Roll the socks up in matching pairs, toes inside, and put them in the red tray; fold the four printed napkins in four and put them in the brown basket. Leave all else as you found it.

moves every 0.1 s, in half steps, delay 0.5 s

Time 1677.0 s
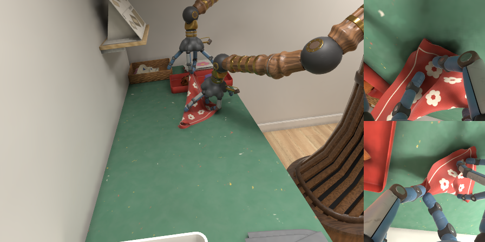C531 R501617570495599487465486407000t500490679i641500660m499509676r360500660e589507626 L518651536479589540540545420027t500534678i639500661m500488679r360500660e597562429

R499504486 L487498479500502500500
R499504486 L487500479
R499506488 L489498479
R499506488 L488498477500502502500
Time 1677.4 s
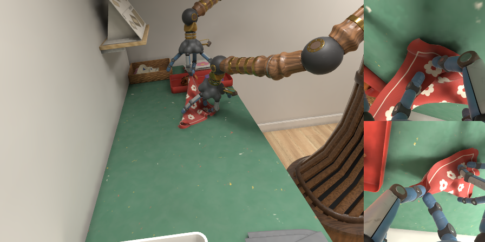C531 R500619568495599487465486407000t500490679i641500660m499509676r360500660e588508624 L515651532480589541539545420027t500534678i639500661m500488679r360500660e597562427

R499504488 L487498479
R499504486 L489498481e490488503
R501506484 L495500478500502500500
R503508482 L498498476
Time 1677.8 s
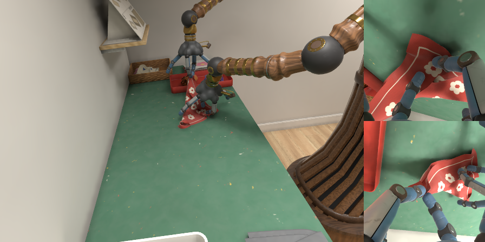C531 R499621565495599487465486407000t500490679i641500660m499509676r360500660e587510622 L512651528480589541539545420027t500534678i639500661m500488679r360500660e596561426

R505508484e489506483 L500498476
R505506484 L500498474
R503506484 L500500476500502500500
R503506484 L500500476
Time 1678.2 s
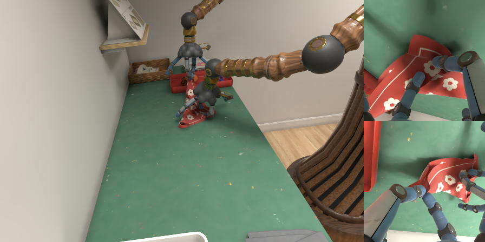C531 R499622562495599487465486407000t500490679i641500660m499509676r360500660e586511620 L509651524481589541538545419028t500535678i639500661m500488679r360500660e595560424

R503506484 L498498474500502500500
R505508482 L498498474
R505508482 L498498474
R505506484 L500498476500502500500
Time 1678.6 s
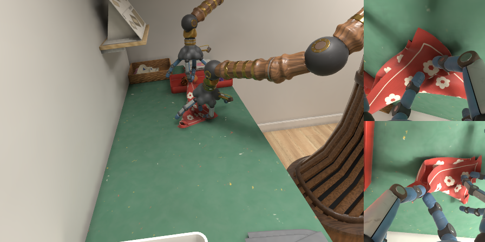C531 R499624559495599487465486407000t500490679i641500660m499509676r360500660e584511618 L509651519481589541537545419028t500535678i639500661m500488679r360500660e596560421

R503506486 L500500476
R503506486 L501498478
R503502490 L501498484
hold
